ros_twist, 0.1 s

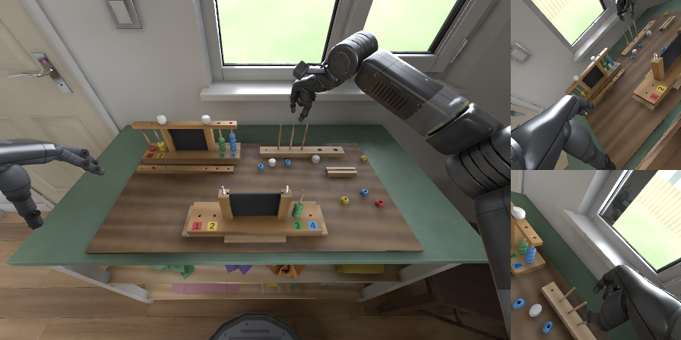R 687 -132 194, 7 6 -100, 93 35 9, 18, tips 15 24 124, 15 70 125, 6 44 74, -10 40 66, -21 39 59. L 356 334 222, 0 0 -100, -97 26 0, 96, tips 15 12 123, 21 -106 124, 4 -106 125, -13 -107 122, -28 -104 102. Base. Head 0 37. Camera 160 1 487, 69 0 -72, 0 -100 0

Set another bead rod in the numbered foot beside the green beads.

right_twist: {linear: {x: 0.019, y: -0.002, z: -0.088}, angular: {x: -0.06, y: -0.05, z: 0.04}}
right_gripper: {position: 0.018}
right_thumb: {thumb_x: 0.000, thumb_y: 0.000, thumb_z: 0.000}
right_index: {index_x: 0.000, index_y: 0.000, index_z: 0.000}
right_middle: {middle_x: 0.000, middle_y: 0.000, middle_z: 0.000}
right_ring: {ring_x: 0.000, ring_y: 0.000, ring_z: 0.000}
right_little: {little_x: 0.000, little_y: 0.000, little_z: 0.000}
left_twist: {linear: {x: 0.000, y: 0.000, z: 0.000}, angular: {x: 0.00, y: 0.00, z: 0.00}}
left_gripper: {position: 0.096}
left_thumb: {thumb_x: 0.000, thumb_y: 0.000, thumb_z: 0.000}
left_index: {index_x: 0.000, index_y: 0.000, index_z: 0.000}
left_middle: {middle_x: 0.000, middle_y: 0.000, middle_z: 0.000}
left_ring: {ring_x: 0.000, ring_y: 0.000, ring_z: 0.000}
left_little: {little_x: 0.000, little_y: 0.000, little_z: 0.000}
cmd_vel: {linear: {x: 0.000, y: 0.000}, angular: {z: 0.00}}
head: {pan: 0.00, tilt: 0.00}
